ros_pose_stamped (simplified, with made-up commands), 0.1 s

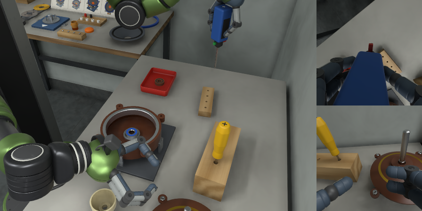R 549 -261 128, 91 18 -38, 16 -98 -8, 45, tips 0 -31 129, 12 31 130, -12 31 131. L 582 273 209, -11 -4 -99, 76 -65 -5, 35, tips 0 24 143, 12 -28 146, -12 -28 146. Base. Camera 652 -562 597, -24 71 -66, 95 32 0
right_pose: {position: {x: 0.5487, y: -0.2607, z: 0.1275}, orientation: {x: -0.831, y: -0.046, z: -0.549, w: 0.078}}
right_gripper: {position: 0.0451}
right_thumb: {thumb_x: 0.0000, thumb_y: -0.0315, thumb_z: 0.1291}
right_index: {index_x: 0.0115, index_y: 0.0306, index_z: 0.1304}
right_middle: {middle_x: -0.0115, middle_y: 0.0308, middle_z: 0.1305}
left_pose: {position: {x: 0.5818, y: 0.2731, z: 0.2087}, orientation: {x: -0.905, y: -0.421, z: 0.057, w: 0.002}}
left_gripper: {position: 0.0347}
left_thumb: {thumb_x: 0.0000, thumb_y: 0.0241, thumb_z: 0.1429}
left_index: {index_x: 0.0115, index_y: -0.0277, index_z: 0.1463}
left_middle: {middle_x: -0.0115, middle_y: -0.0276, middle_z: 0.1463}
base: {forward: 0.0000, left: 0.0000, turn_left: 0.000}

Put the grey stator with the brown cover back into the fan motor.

right_pose: {position: {x: 0.5694, y: -0.2884, z: 0.1246}, orientation: {x: -0.774, y: -0.084, z: -0.622, w: 0.082}}
right_gripper: {position: 0.0453}
right_thumb: {thumb_x: 0.0000, thumb_y: -0.0317, thumb_z: 0.1292}
right_index: {index_x: 0.0115, index_y: 0.0309, index_z: 0.1311}
right_middle: {middle_x: -0.0115, middle_y: 0.0306, middle_z: 0.1306}
left_pose: {position: {x: 0.5817, y: 0.2732, z: 0.2096}, orientation: {x: -0.905, y: -0.421, z: 0.057, w: 0.003}}
left_gripper: {position: 0.0196}
left_thumb: {thumb_x: 0.0000, thumb_y: -0.0141, thumb_z: 0.1227}
left_index: {index_x: 0.0115, index_y: 0.0091, index_z: 0.1309}
left_middle: {middle_x: -0.0115, middle_y: 0.0092, middle_z: 0.1294}
